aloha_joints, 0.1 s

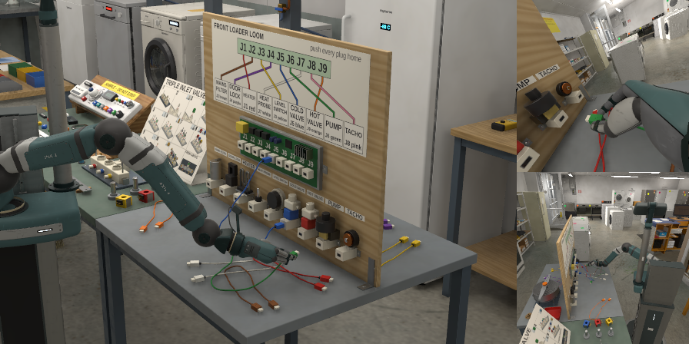R joints -67 65 78 -34 75, 333 737 71, -26 87 -42, 96 29 -1, 4, tips 15 32 125, 16 59 126, 7 44 65. Torso joints 668. Base. Camera 2172 93 995, -90 27 -33, 29 96 -1
[-1.170, 1.138, 1.370, -0.588, 1.309, 0.05, 0.015, 0.032, 0.125, 0.016, 0.059, 0.126, 0.007, 0.044, 0.065, 0.668, 0.000, 0.000, 0.000]

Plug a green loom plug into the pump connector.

[-1.205, 1.196, 1.195, -0.455, 1.299, 0.00, 0.017, 0.052, 0.118, 0.019, 0.040, 0.118, 0.007, 0.045, 0.063, 0.668, 0.000, 0.000, 0.000]
